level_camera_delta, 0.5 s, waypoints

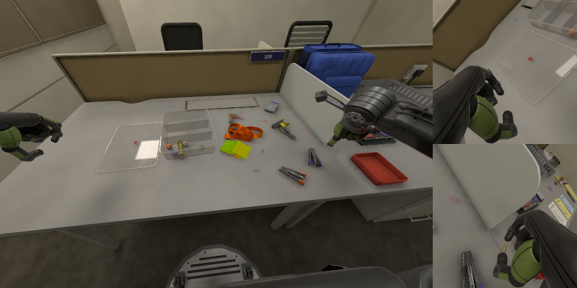R 419 364 363, 2 100 1, 81 -3 58, 12, tips 17 28 107, 18 65 108, 6 44 64, -10 42 58, -22 42 52. L -436 280 255, 0 100 0, -8 0 -100, 17, tips 17 -24 107, 17 -69 107, 7 -43 74, -10 -40 66, -22 -39 60. Base. Head -6 46. Camera 441, 0 72 70, 100 0 0

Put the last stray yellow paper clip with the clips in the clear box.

R365465514506436495488t501503498i501496498m500500500r500500500l501500500 L500500500500500500501t500500500i500500500m500500499r500501500l500500500 B500500500 E500500
